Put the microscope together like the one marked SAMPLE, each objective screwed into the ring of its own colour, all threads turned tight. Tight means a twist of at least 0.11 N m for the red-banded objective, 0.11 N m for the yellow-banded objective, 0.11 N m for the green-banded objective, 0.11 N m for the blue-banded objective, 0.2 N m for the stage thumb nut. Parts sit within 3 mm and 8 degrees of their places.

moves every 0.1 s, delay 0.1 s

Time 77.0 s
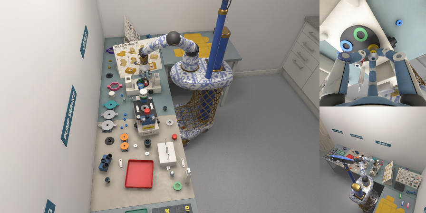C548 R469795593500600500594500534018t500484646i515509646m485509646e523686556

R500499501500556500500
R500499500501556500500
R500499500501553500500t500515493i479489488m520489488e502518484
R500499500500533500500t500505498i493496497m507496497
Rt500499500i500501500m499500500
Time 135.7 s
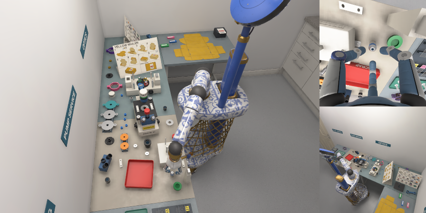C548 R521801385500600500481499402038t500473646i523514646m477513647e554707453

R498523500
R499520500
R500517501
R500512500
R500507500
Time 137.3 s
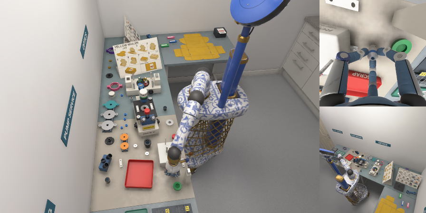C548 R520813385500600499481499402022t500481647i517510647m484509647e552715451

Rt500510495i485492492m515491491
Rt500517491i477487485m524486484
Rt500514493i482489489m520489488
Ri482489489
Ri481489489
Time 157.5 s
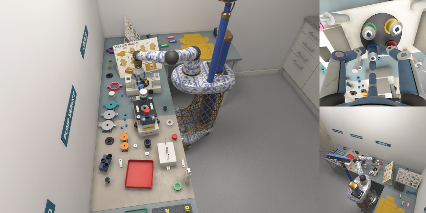C548 R458793578499600500586501449037t500473646i523513646m477513646e520703534

R501495500500453500500t500500501e501486507
R501493501500445500500e502484509
R500493500500443500500e502482511
R500496500500443500500e500483512
R500498501500444500500e499484512
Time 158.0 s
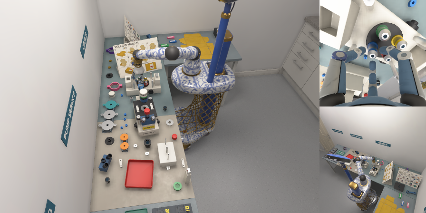C548 R458791578499600500594501533038t500473647i523513646m477513646e521695539

R500500500500444500500
R500500500500444500500
R500499500500444500500
R500499500500444500500e500486514
R500500500500444500500
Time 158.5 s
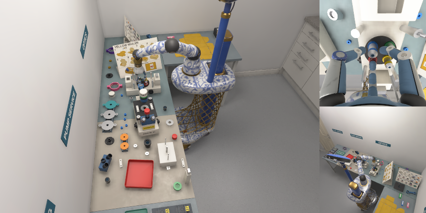C548 R458790579499600500517500599038t500473647i523513646m477513646e521686547

R500500500500444500500
R500499500500443500500
R500499501500444500500e498489516
R500500500500444499500
R500500500500444499500
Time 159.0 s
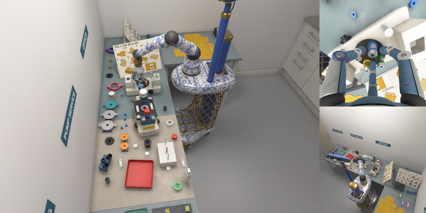C548 R458790579499600500423499563038t500473647i523513646m477513646e519679556

R500500500500444500500
R501500500500444500500
R500499500500444500500e498493517
R500499500500444500500
R500500500500443499500
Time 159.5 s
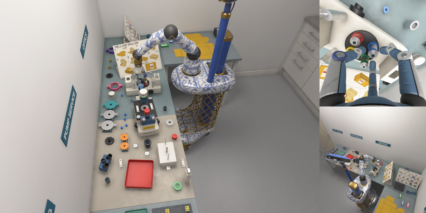C548 R458790579499600500407499464038t500473647i523513646m477513646e519674566

R500500500500444499500
R500500501500443500500e498495516
R501499500500444500500
R500499500500444500500
R499500500500445500500
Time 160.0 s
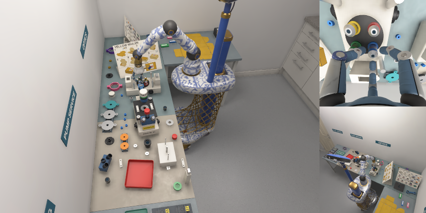C548 R458790579499600500476500403038t500473647i523513646m477513646e517672574

R500500500500444499500
R501500500500444499500e497499514
R500503501500444500500
R500505500500443500500t500504500i498499500m502499500
R500506500500444500500t500506500i496498500m504498500
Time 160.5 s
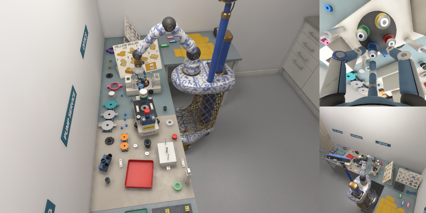C548 R458791579499600501580501440038t500473647i523513646m477513646e515671584

R500506500499449500500t500506500i496498500e493503522
R501504500499468500500t500506500i496498500m504498500e495502518
R500501501500488500500t500506500i496498500m504498500e498501509
Rt500506500i496498500m504498500
Rt500500499i496498500m504498500
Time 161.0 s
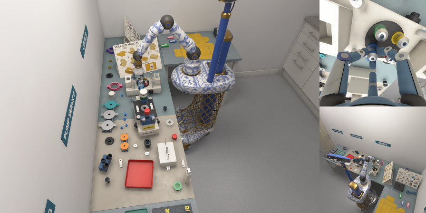C548 R458793579499600500600501496024t500482647i518510647m482511646e513672591

R501500500500505500500i496498500m500499500
R501500500500524500500t500507497i496497498m505497498e500500499
R500500500500544500500t500516494i487492492m514491492
R500500500500553500500t500523489i477488485m523486485
R501500500500555500500t500524488i475486483m525484483
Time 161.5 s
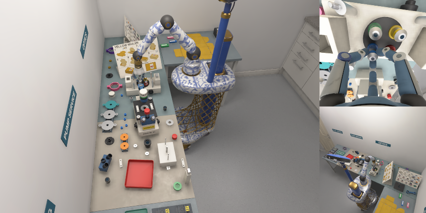C548 R458793579499600500593501462020t500483647i516508646m484510646e513672590

R501500499500556500500
R501500499500556500500
R501500499500556500500t500522488m524483483
R500500499500556500500i475487483e503502481
R500500499500556500500
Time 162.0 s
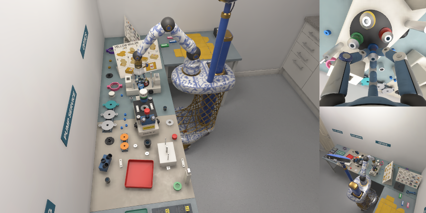C548 R458794579499600500504500400018t500484647i515508646m485510646e515672580

R500499499500556500500
R500500499500555500500
R500500500500556500500
R499500500500556501500e503505480
R499500500500555501500
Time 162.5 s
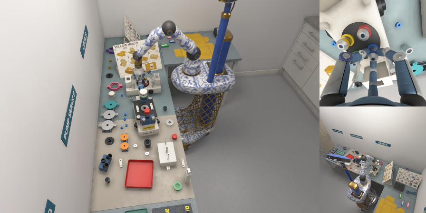C548 R458794579500600500421500439018t500484647i515508646m485510646e516674573

R499500500500556500500m523482483
R499500500500556500500
R500500501500556501500
R500499501500556501500
R500500501500556500500e502510479
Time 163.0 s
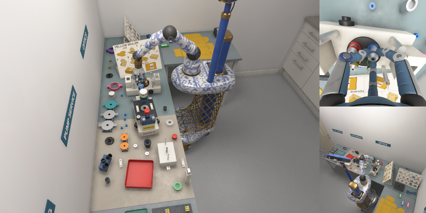C548 R458794578499600500412499547018t500484647i515508646m485510646e517678561

R500500501500555500500
R500500501501556500500
R500499501501555500500
R500499501500556500500
R501500502500556500500e503514481
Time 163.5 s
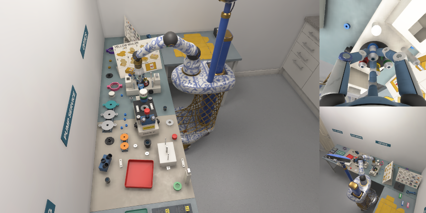C548 R458794578499600500496500600018t500484647i515508646m485510646e518684551

R501500501501556500500
R501499501501556500500i475488483m523481483
R501499501500556500500
R501500501500556500500e502516484
R502500501501556500500
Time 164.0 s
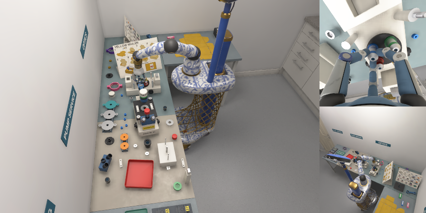C548 R457794579499600499584501553018t500484647i515508646m485510646e519692542

R502499500501552500500t500520489i476490485m520481485
R501499501500533500500t500522488i472491483m520479483
R501499502500512499500i470494483m517477484
Ri468496482m515475484
Ri469496483m515474484
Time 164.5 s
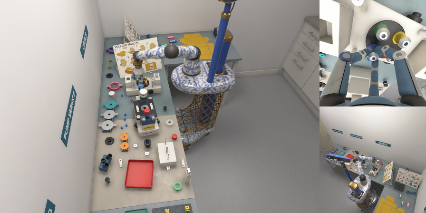C548 R457794578499600500600501496019t500484647i518504646m489513645e520696539

Rt500517492i477493488m515481488
Rt500506498i492499497m505493497
Rt500499500i501500500m501500500
Ri501501500m499500500
Rt500499499i502502500m499501499
Rt500499499i502502500m498501499
Rt500494499i504504500m495502500
Rt500492499i504506500m492500500
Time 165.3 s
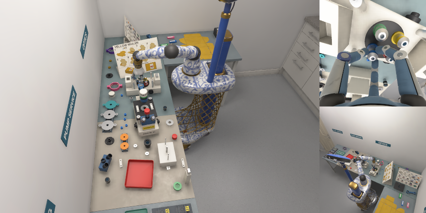C548 R458793579499600500600501496024t500480647i520505646m486515646e520696539

Ri502506501m493499501
Rt500498500m495498501
Ri500503501
R500500500m499499500
hold
hold
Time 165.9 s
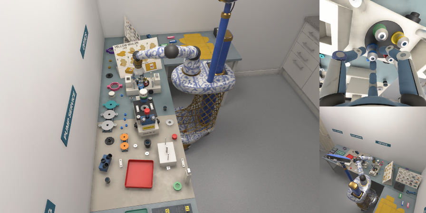C548 R458794579500600500600500496036t500474646i523513647m478514646e520696539

R500493500
R500486500
R500484500
R500487500
R500493500
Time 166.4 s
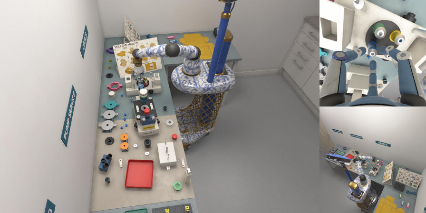C548 R458788579499600500600501496036t500474646i523513647m478513646e521693540

hold
hold
hold
Re500494505
R501500500e500479519
Re499469531
